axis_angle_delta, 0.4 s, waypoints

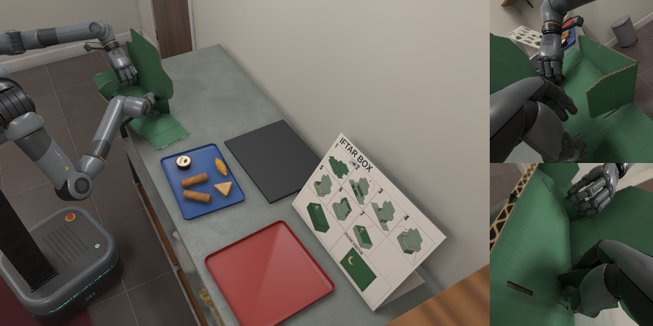R 562 -176 19, 51 -5 -86, 45 87 21, 0, tips 18 44 120, 25 59 124, 6 58 123, -13 57 121. L 571 54 50, -1 -14 -99, 11 98 -14, 41, tips 17 -19 123, 26 -76 124, 6 -76 125, -15 -78 121. Base. Camera -158 -1345 1128, 50 47 -73, 69 -73 0

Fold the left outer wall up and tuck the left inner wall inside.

right position: -0.4 -0.7 -1.6; rotation: -0.40 0.91 -0.01 1.6; gripper: 0.1; thumb: 0.0 -0.1 0.0; index: 0.0 0.1 0.0; middle: 0.0 0.2 0.1; ring: 0.0 0.1 0.0
left position: 0.2 -0.7 -1.5; rotation: 0.99 -0.09 -0.08 6.7; gripper: 3.4; thumb: 0.0 -0.3 0.0; index: 0.0 0.3 0.0; middle: 0.0 0.5 0.0; ring: 0.0 0.5 0.0
base: 0.0 0.0 0.0
